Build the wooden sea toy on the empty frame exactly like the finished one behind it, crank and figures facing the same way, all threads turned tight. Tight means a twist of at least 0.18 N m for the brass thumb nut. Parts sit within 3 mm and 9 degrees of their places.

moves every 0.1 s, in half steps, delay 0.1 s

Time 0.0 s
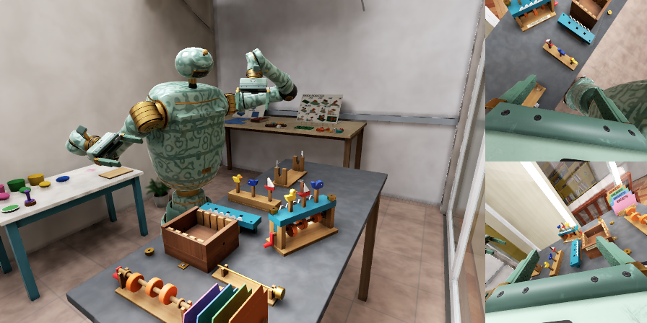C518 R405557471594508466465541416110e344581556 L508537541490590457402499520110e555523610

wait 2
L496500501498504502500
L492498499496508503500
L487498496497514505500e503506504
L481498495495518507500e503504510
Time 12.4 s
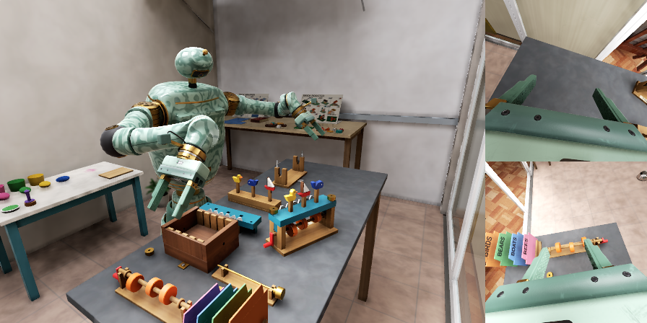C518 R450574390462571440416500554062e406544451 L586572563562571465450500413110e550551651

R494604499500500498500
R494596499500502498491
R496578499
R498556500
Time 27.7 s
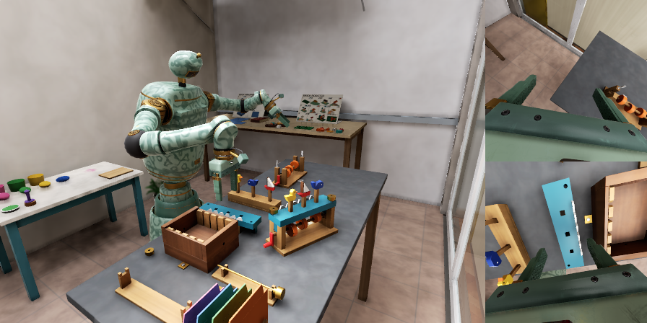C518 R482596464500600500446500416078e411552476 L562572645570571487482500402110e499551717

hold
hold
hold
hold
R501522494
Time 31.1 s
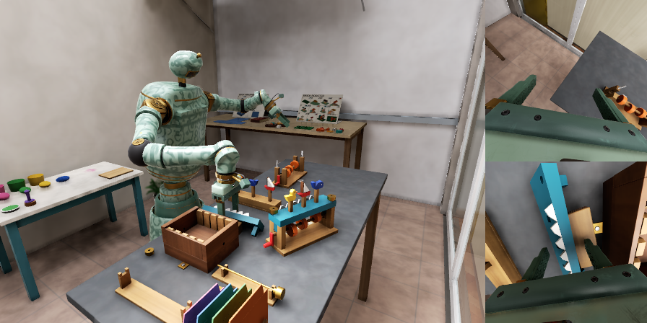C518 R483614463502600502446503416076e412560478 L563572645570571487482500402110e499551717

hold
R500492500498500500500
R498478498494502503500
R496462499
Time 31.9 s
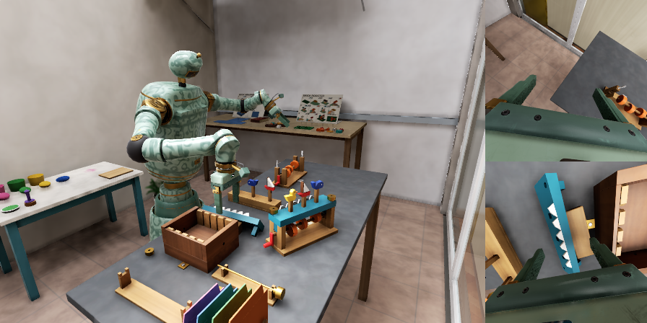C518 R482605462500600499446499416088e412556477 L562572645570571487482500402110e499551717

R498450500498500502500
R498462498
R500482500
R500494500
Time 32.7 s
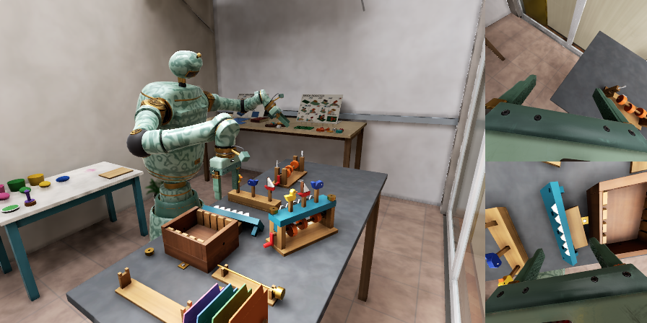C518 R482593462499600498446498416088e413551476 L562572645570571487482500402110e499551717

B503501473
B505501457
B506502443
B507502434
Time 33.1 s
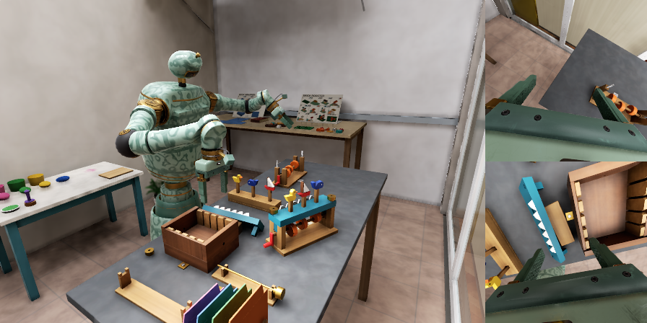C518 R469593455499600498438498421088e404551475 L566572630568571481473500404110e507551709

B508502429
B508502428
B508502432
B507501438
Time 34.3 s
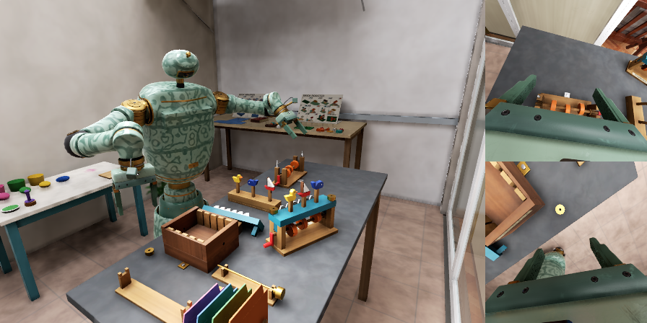C518 R416593439499600499416498446088e359551481 L566572572558571459443500418110e538551664

R510502511499500492500
R521508519495500482493
R533512529494498473500
R538514537493498467494
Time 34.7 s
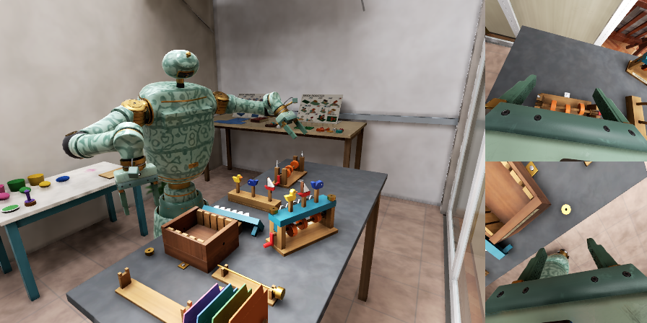C518 R419594442507600496416504446078e357552482 L566572572558571459443500418110e538551664

R542514540493498465500
R542514540490498463493
R542514538490500463500
R542512538492500463494
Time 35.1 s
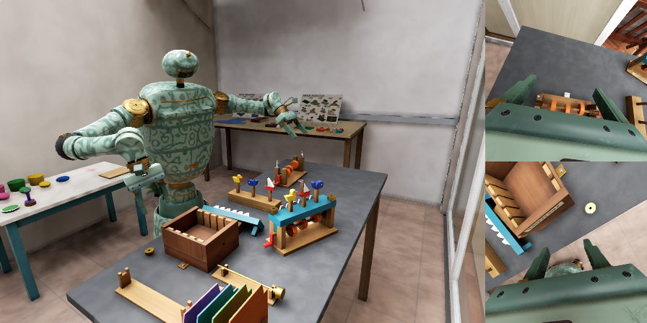C518 R428597450531595490420520444065e348554486 L566572572558571459443500418110e538551664

R544512540492498461500
R542510540492498463494
R542510540492498463500
R542510538490498463493
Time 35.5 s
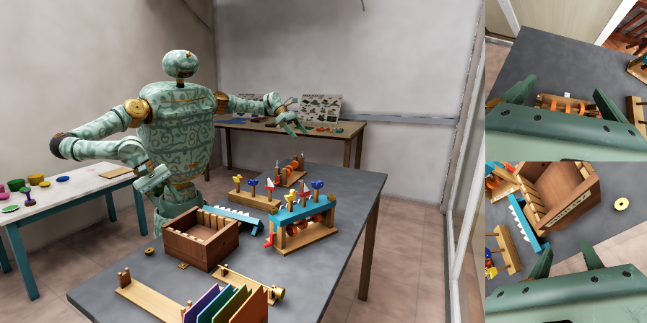C518 R437600457554583485428537442053e340554490 L566572572558571459443500418110e538551664

R540510540490500463500
R540508540492500463494
R540506540492498463500
R540508540490498463494
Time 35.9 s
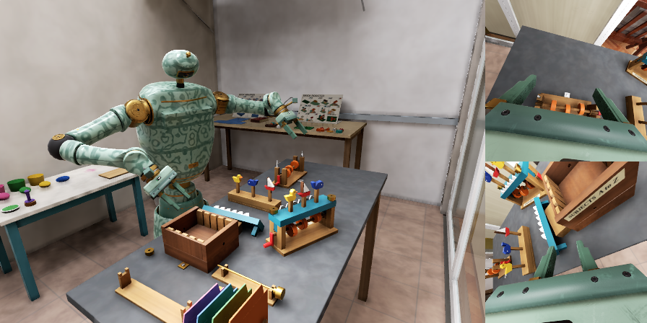C518 R446602465574565480439550438040e337556493 L566572572558571459443500418110e538551664

R540508540490498463500
R538506539493498465497
R529504532494498471500
R519502521495500479500
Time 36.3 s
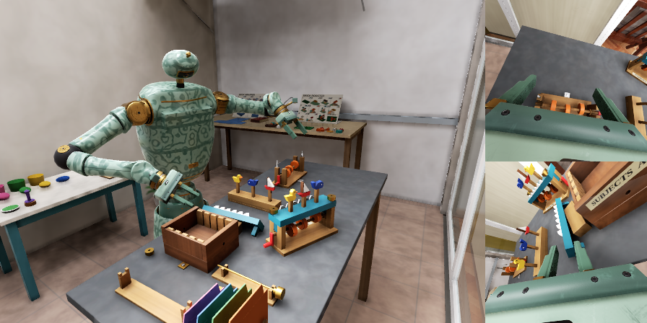C518 R455604473588543479455559434031e336567497 L566572572558571459443500418110e538551664

R510500511496502488500
hold
hold
hold
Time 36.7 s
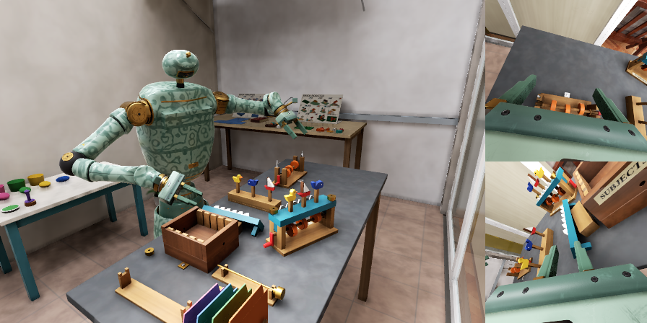C518 R456604475590537477458561432031e336575502 L566572572558571459443500418110e538551664

R497512496500498500500
R499522490498498502500
R506526489
R517522491
R527518492
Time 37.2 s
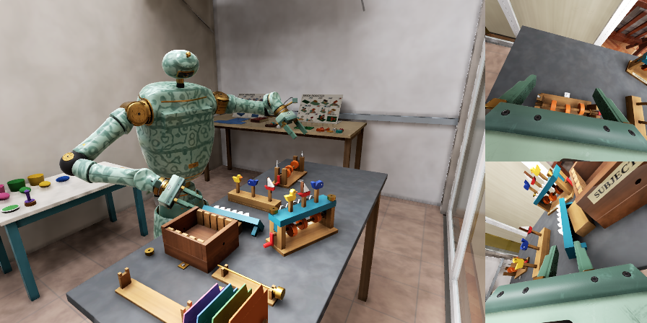C518 R457608474590537478458560432031e338575501 L566572572558571459443500418110e538551664

R531514493
R531512493
R527510494
R521508495
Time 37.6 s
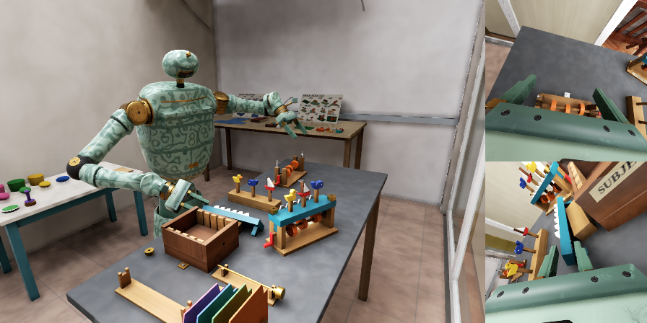C518 R463611472590537478458560432031e344579500 L566572572558571459443500418110e538551664

R516506498
R508502499
hold
R500498500500498500500
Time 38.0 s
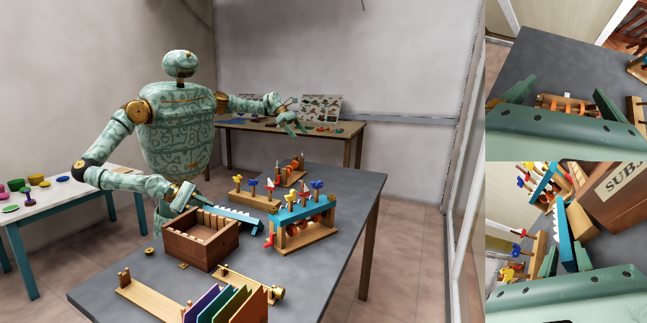C518 R466613471590537478458560432031e347581499 L566572572558571459443500418110e538551664

R500498500500498500469
hold
hold
hold
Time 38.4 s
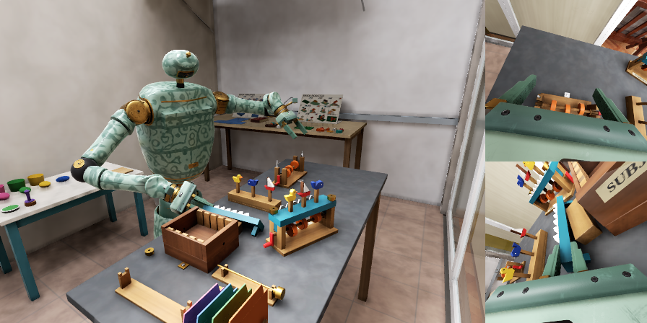C518 R466613471590538478459560432020e347580499 L566572572558571459443500418110e538551664

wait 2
R498480502
R501458504
R503442506
R503442506
R503446504
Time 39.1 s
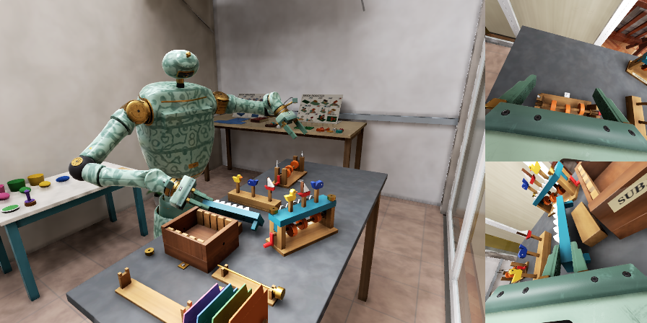C518 R467606472590538478458560432020e347578497 L566572572558571459443500418110e538551664

R503452504
R501472504
hold
hold
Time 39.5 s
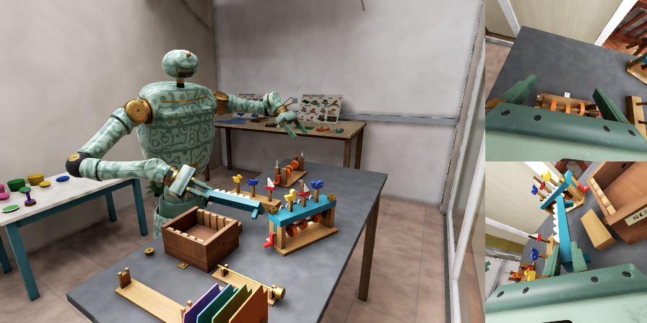C518 R467597473590538478458560432020e346574495 L566572572558571459443500418110e538551664

hold
R500470500502500500500
R500440502506500501500 L498498498500500502497
R505410505510498502500e506456473 L485496480497498507500
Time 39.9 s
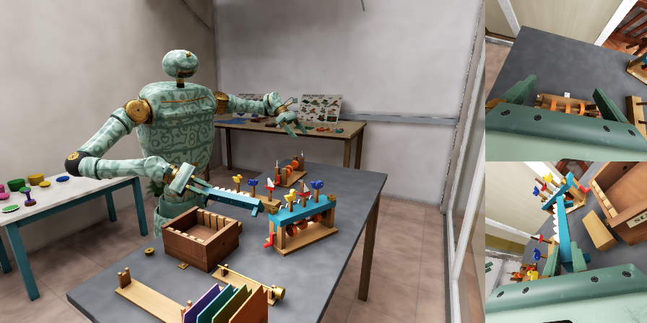C518 R467594472590538479458561432020e346573495 L566572572558571459443500418110e538551664

R512398512512496502500e516458471 L469496458492496515493
R528398528514496502500 L454496436489494524500
R547412546517496504500 L446494423488492530494
R566436561517496504500 L441494414487492532500
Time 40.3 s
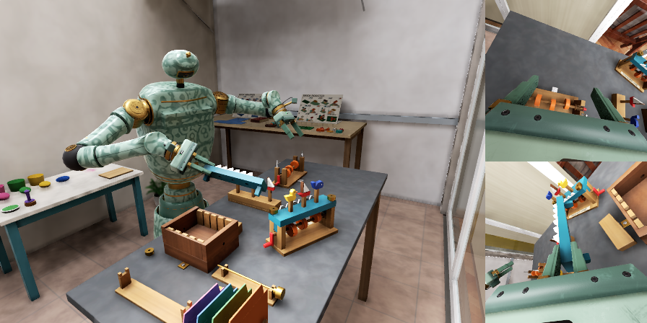C518 R471574477589543485457566438020e350565489 L559571562550575457446488417096e540553655

R577458571516496502500 L438494412487492532495
R582480577514496500500 L437494414487492532500
R585490580514496500500 L437492414487492532495
R585496580514496500500 L436492412485492533500
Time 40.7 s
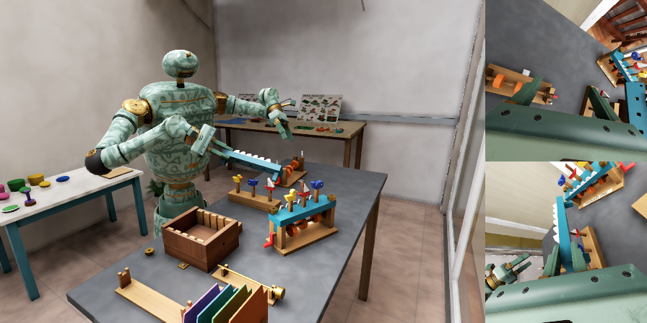C518 R488567491588547492457572445020e371569484 L546571544535581452457469415086e541553637

R583498581514498500500 L438492412485492533495
R583502579514498500500e603522527 L439490414485492533500
R576508574512496500500e592522533 L441490420486494530497
R552524553512496500500 L452492434487494524500
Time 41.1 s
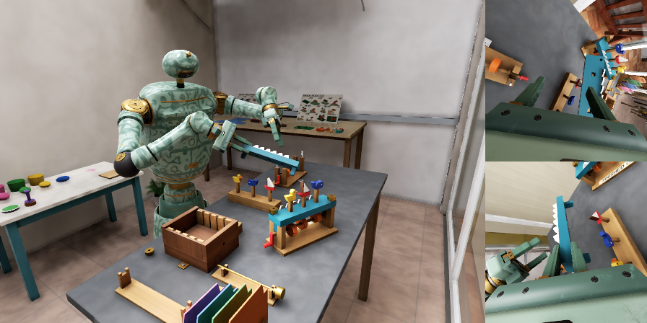C518 R506568507587548499457577453020e394573487 L534569526518582446471452417078e539554620

R526536528510498499500 L467494452490496518500
R507528509 L482494476
L493496493
R498500500500500500500
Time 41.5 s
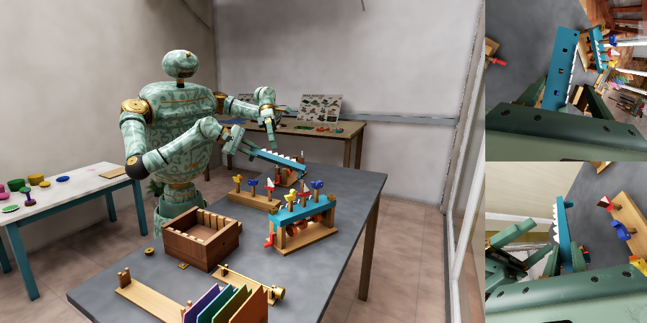C518 R511573512587548503458579456020e401577492 L528568517511581442479445419078e536555612

hold
hold
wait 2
L498498502
hold
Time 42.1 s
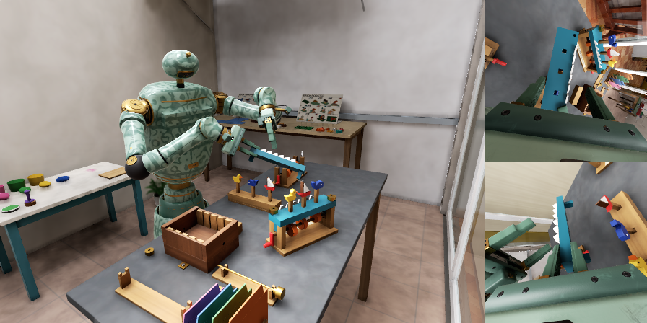C518 R511574512587549503457579456020e401577492 L528568517511581442479445419078e536555612

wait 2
L505514503500496500500
L511528504500494498500
L514536498
L510536488
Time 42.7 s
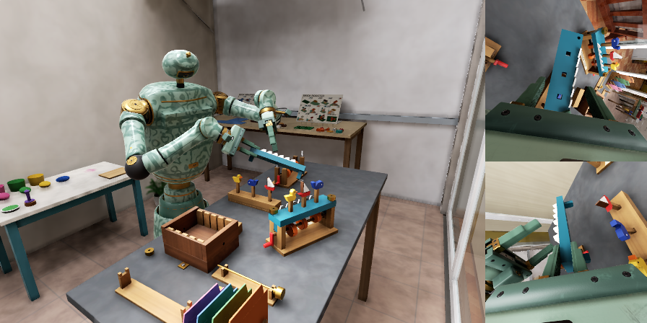C518 R511574512587549503457579456020e401577492 L530572518513580442480445419078e535556613

L507536481
L505534477
L505530477498498500500
L503528479
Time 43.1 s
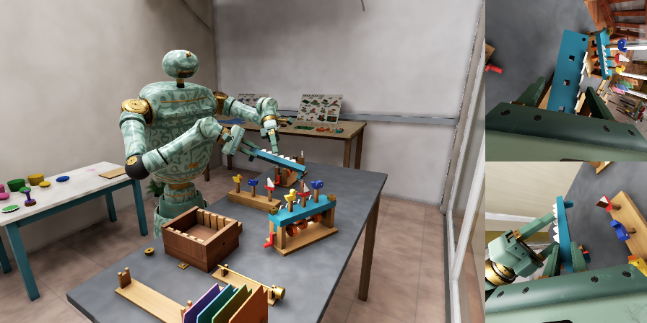C518 R511574512587549503457579456020e401577492 L531580513513581442480445419078e534560612

L504520483
L502514490
L499506496
hold
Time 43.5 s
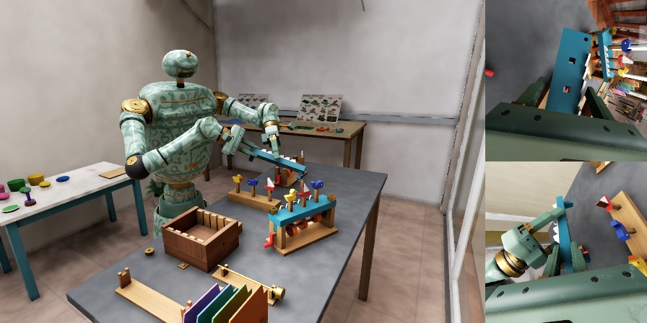C518 R511574512587549503457579456020e401577492 L532584510513580442481445419078e532563609

hold
L500498500500500500460
L500498500500500500460
L498498500500500500460
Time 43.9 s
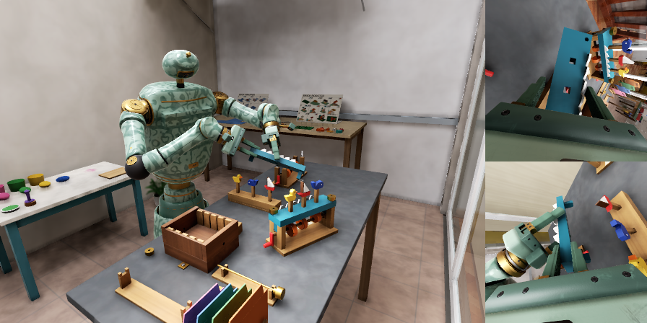C518 R511573512587549503457579456020e401577492 L532584510514580442481445419077e532563609

L498498502500500498490
L498498502500500498490
L498498500500500500490
hold
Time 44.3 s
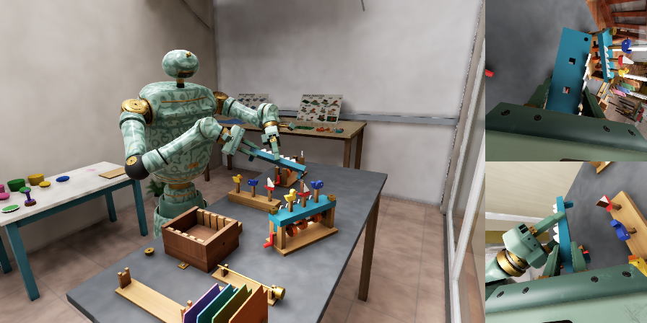C518 R511574512587548503458579456020e401578492 L532584510514580442481445419056e532563609

hold
R500498502
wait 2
R500500502500500500516
hold
L500498502
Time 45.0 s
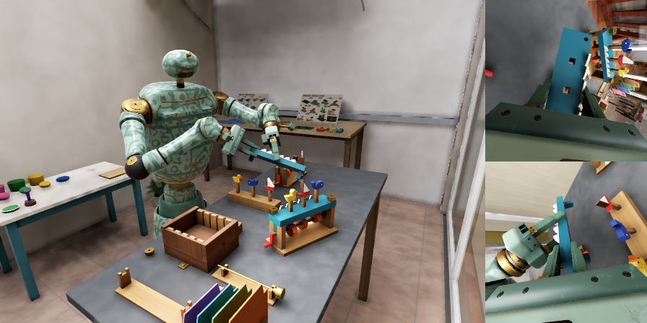C518 R511573512587549503457579456028e401577492 L532584510513580442481445419056e532563609

hold
R488492500
R472484500
R457474498
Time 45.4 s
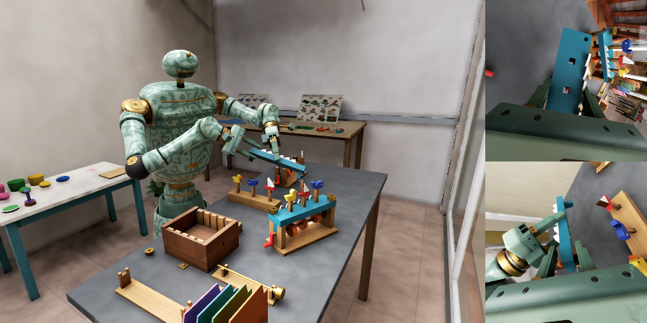C518 R511574513587549503457579456036e400577492 L532584510514580442481445419056e532563609

R449470498
R449470498
R455476499
R468482501
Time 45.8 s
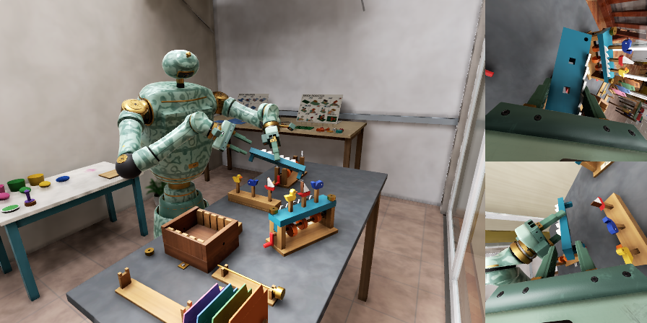C518 R501568512587549503457579456036e393574488 L532584510514580442481445419056e532563609

hold
hold
hold
hold
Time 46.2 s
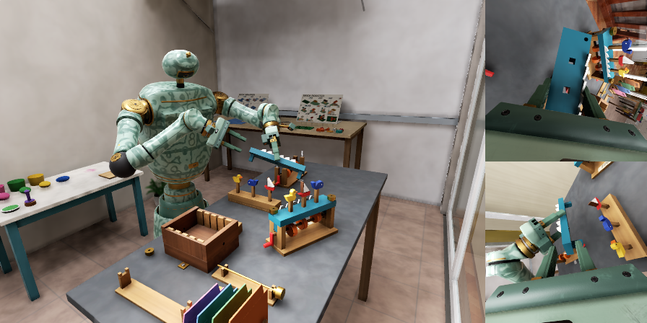C518 R497566512587549503457579456036e390573487 L532584510514580442481445419056e532563609

L507494517501508494500
L517492534504518487500
L528490552506524483500
L532488562505528481500
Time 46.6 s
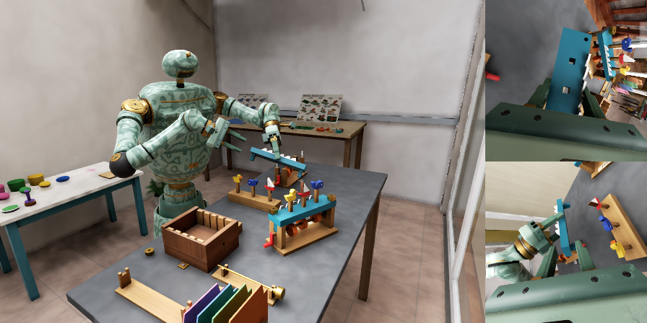C518 R497566512587549503457579456036e390573487 L533584512514580442476446419056e533563612

R498498500 L534488566507532479500e519498560
L534488566507532479500
L534488566507532479500
L536488567509532476500
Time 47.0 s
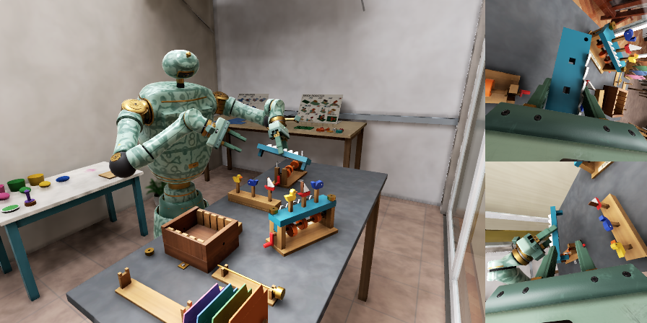C518 R497566512587549503457579456036e390573487 L541582526513581443450456426056e537562624

L536488567509532476500
L534488566507532479500
L534488566507532479500
L536488565507532479500
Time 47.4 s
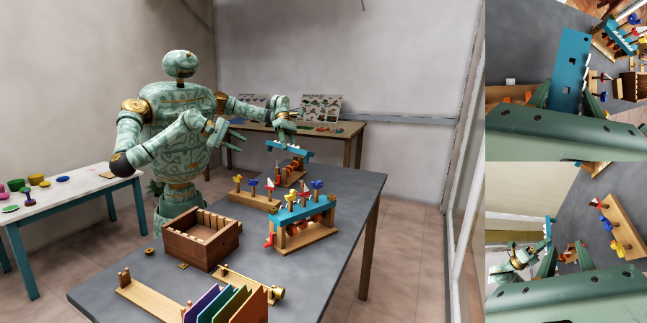C518 R497566512587549503457579456036e390573487 L547580538513582445430468436056e540560637

L536488565507532479500
L536488565507530479500
L534488566507530477500
L532488562507530479500
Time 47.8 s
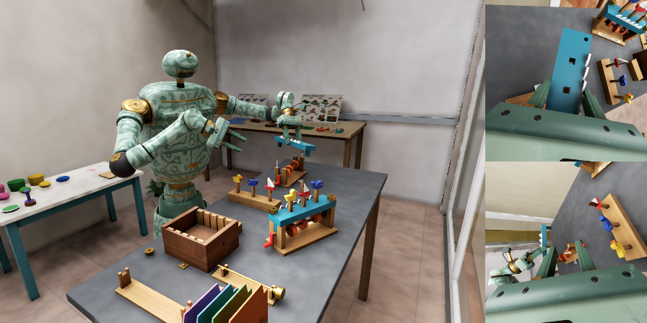C518 R497566512587549503457579456036e390573487 L555577552513583446413483454056e540557650

L528490550506524483500
L520494537504518487500
L511496521
L503496508502504498500
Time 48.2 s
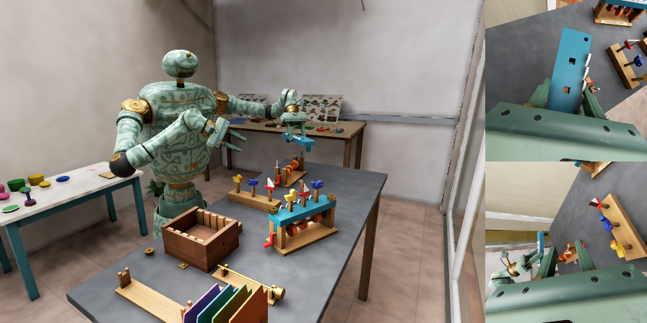C518 R497566512587549503457579456036e390573487 L562576564514584447404499472056e539555659

hold
hold
L498498500
B499502498
